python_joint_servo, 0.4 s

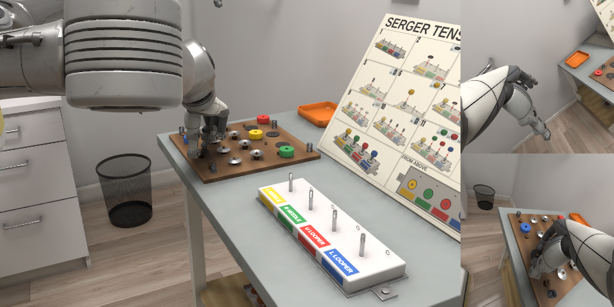R joints 87 63 -95 134 58 -37 54, 511 -51 843, -11 8 -99, 60 80 0, 10, tips 17 32 122, 18 70 123, 7 47 76, -11 44 67. L joints 62 77 -23 123 78 -98 55, 584 339 1087, 0 0 -100, -100 0 0, 104, tips 9 10 133, 25 -112 135, 6 -113 135, -11 -113 131. Torso joints 573. Base. Camera 381 -900 1222, 20 89 -41, 97 -24 -4
right.servo_j([1.518, 1.100, -1.655, 2.343, 1.019, -0.647, 0.947])
right.gripper.move(0.010)
right.move_thumb(0.017, 0.032, 0.122)
right.move_index(0.018, 0.070, 0.123)
right.move_middle(0.007, 0.047, 0.076)
right.move_ring(-0.011, 0.044, 0.067)
left.servo_j([1.080, 1.346, -0.405, 2.151, 1.369, -1.708, 0.959])
left.gripper.move(0.104)
left.move_thumb(0.009, 0.010, 0.133)
left.move_index(0.025, -0.112, 0.135)
left.move_middle(0.006, -0.113, 0.135)
left.move_ring(-0.011, -0.113, 0.131)
torso.move(0.573)
base.move(0.000, 0.000, 0.000)

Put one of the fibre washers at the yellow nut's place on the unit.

right.servo_j([1.517, 1.099, -1.655, 2.342, 1.018, -0.647, 0.948])
right.gripper.move(0.006)
right.move_thumb(0.017, 0.035, 0.121)
right.move_index(0.018, 0.068, 0.122)
right.move_middle(0.007, 0.047, 0.073)
right.move_ring(-0.011, 0.045, 0.065)
